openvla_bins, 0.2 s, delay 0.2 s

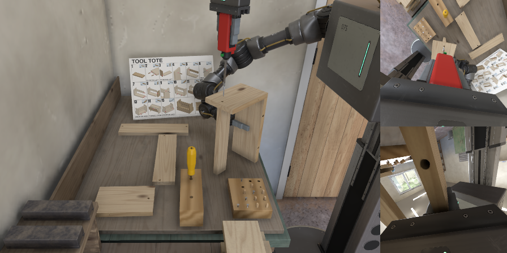R 225 0 1150, 68 38 -63, 73 -34 59, 18. L 109 -258 871, 0 86 51, -64 -39 66, 42. Base. Camera 741, 1 -86 -51

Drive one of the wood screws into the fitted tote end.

128 128 128 128 128 128 0 128 128 128 128 128 128 74 128 128 128
